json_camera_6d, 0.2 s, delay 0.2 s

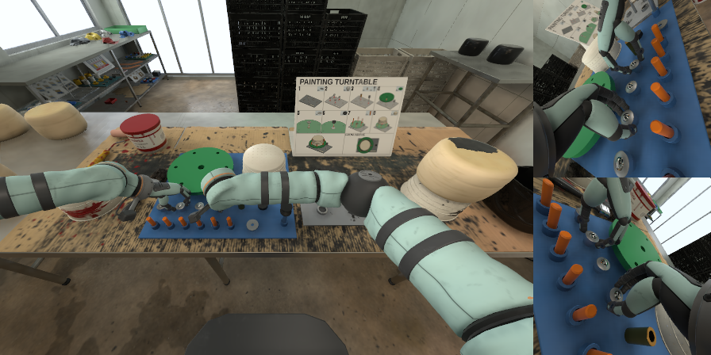R -152 86 558, 0 68 74, -50 -64 59, 24, tips 13 20 105, 20 57 105, 5 56 106. L -272 87 558, 0 68 74, -77 47 -43, 25, tips 13 -20 104, 20 -58 105, 5 -58 105. Base. Head 0 40. Camera 1364, 0 -67 -74
{"right": {"position": [-0.152, 0.086, 0.558], "rotation": [-0.866, 0.367, -0.338, -0.499, -0.639, 0.585], "gripper": 0.024, "thumb": [0.013, 0.020, 0.105], "index": [0.020, 0.057, 0.105], "middle": [0.005, 0.056, 0.106]}, "left": {"position": [-0.272, 0.087, 0.558], "rotation": [0.637, 0.567, -0.522, -0.771, 0.471, -0.429], "gripper": 0.025, "thumb": [0.013, -0.020, 0.104], "index": [0.020, -0.058, 0.105], "middle": [0.005, -0.058, 0.105]}, "base": [0.000, 0.000, 0.000], "head": [0.000, 0.700]}

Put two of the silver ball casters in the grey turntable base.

{"right": {"position": [-0.152, 0.083, 0.554], "rotation": [-0.855, 0.382, -0.350, -0.518, -0.629, 0.579], "gripper": 0.007, "thumb": [0.014, 0.035, 0.100], "index": [0.019, 0.050, 0.103], "middle": [0.005, 0.050, 0.103]}, "left": {"position": [-0.272, 0.084, 0.554], "rotation": [0.621, 0.579, -0.529, -0.784, 0.454, -0.423], "gripper": 0.009, "thumb": [0.014, -0.028, 0.102], "index": [0.019, -0.053, 0.104], "middle": [0.005, -0.053, 0.104]}, "base": [0.000, 0.000, 0.000], "head": [-0.002, 0.700]}
